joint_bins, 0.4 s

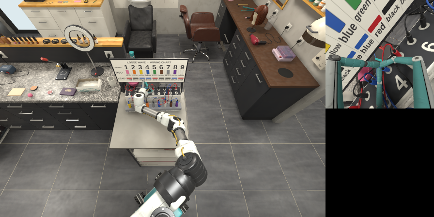R joints 44 32 -50 58 -13 -65 -104, 794 -539 1028, 56 -69 -45, -46 19 -87, 0, tips 0 -5 165, 3 2 166, -8 4 164. Torso joints 532. Base. Head -42 57. Camera 27 -55 2043, 40 -35 -85, -66 -75 0

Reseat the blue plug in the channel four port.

128 128 128 128 128 128 128 35 128 112 133 144 137 134 115 135 134 128 128 128 128 128 128
